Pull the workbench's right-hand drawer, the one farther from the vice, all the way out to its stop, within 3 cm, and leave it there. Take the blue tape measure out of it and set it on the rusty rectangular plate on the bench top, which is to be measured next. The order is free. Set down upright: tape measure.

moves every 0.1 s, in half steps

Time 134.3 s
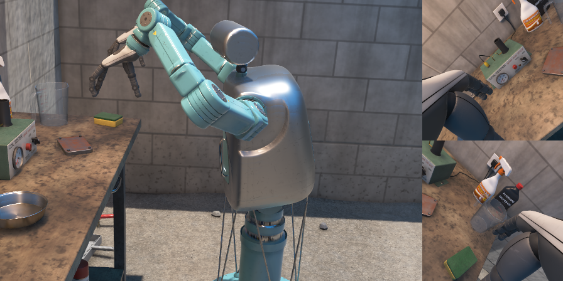C520 R428600732500600500400500502096t515488623i521606624m504606625e484584788 L438595608500600500600500498096t515512623i521394624m504394625e500587559

hold
R500498500
R500494500 L500502500
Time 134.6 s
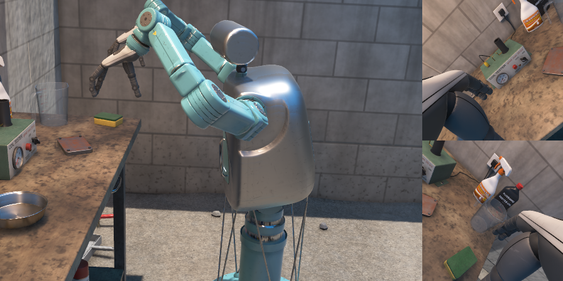C520 R428600732500600500400500502096t515488623i521606624m504606625e484584788 L438595608500600500600500498096t515512623i521394624m504394625e500587559

R502490501e493504497 Le503494497
R503486499e491502496
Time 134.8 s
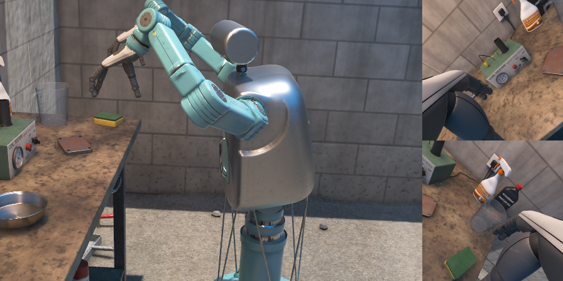C520 R428599732500600500400500502096t515488623i521606624m504606625e484584788 L438595608500600500600500498096t515512623i521394624m504394625e500587559

R503482499e494496495 Le509488495
R500478500e496490494 Le509488495
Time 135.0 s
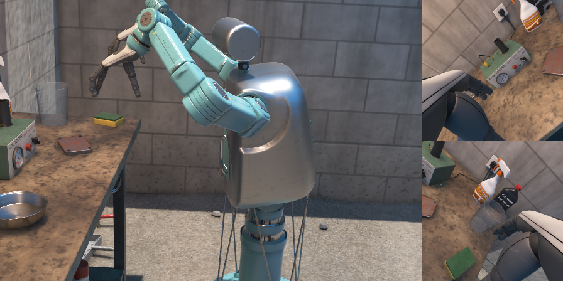C520 R428597732500600500400500502096t515488623i521606624m504606625e483584788 L439595609500600500600500498096t515512623i521394624m504394625e501585559

R498474499e499486493 Le511484496
R500470500e501480494 Le511482494
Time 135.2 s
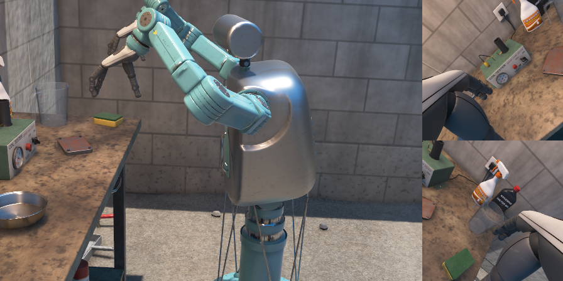C520 R428594732500600500400500502096t515488623i521606624m504606625e483582787 L438595608500600500600500498096t515512623i521394624m504394625e502584558

R502468501e501478494 L500502500e511480494
R502462501e503474493 Le514476493
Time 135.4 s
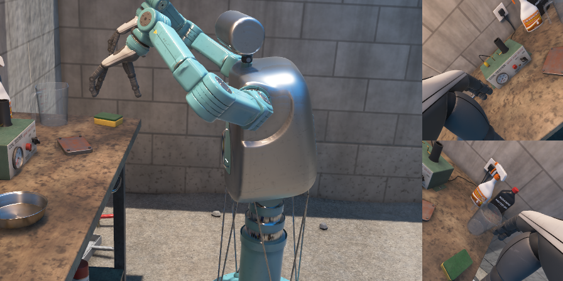C520 R428590732500600500400500502096t515488623i521606624m504606625e483580786 L438595608500600500600500498096t515512623i521394624m504394625e503582558

R500462500e502472492 Le514476493
R498460499e504468491 Le514472493
